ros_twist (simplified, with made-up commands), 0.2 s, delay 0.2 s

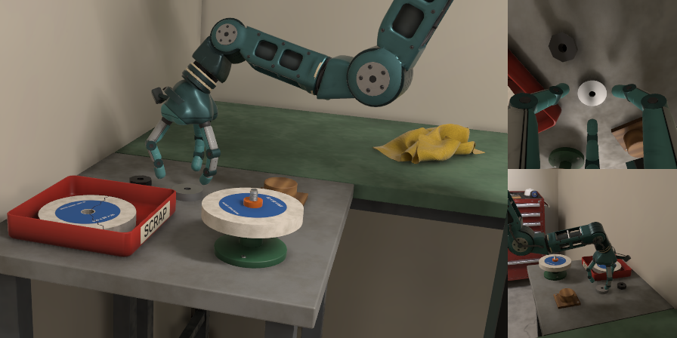R 506 -123 50, 0 1 -100, -95 -31 0, 74, tips 0 -49 153, 37 21 153, -38 22 153. Base. Camera 365 1029 434, 2 -95 -31, -100 -4 6

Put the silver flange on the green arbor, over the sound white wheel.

twist: {linear: {x: -0.001, y: -0.002, z: -0.007}, angular: {x: 0.02, y: 0.01, z: -0.04}}
gripper: {position: 0.069}
thumb: {thumb_x: 0.000, thumb_y: 0.000, thumb_z: 0.000}
index: {index_x: 0.000, index_y: 0.000, index_z: 0.000}
middle: {middle_x: 0.000, middle_y: 0.000, middle_z: 0.000}
cmd_vel: {linear: {x: 0.000, y: 0.000}, angular: {z: 0.00}}
